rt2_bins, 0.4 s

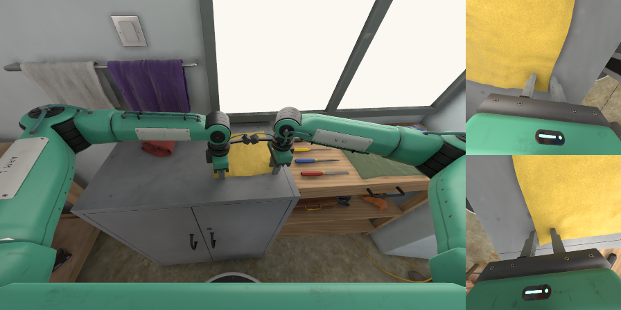R 522 -157 913, 3 0 -100, 99 13 3, 30. L 499 42 913, 3 0 -100, -99 -12 -3, 30. Base. Head 0 45. Camera 135 -1 1372, 71 0 -71, 0 -100 0

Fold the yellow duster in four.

0 132 129 128 128 128 128 224 132 129 127 127 128 128 210 128 128 128 128 128
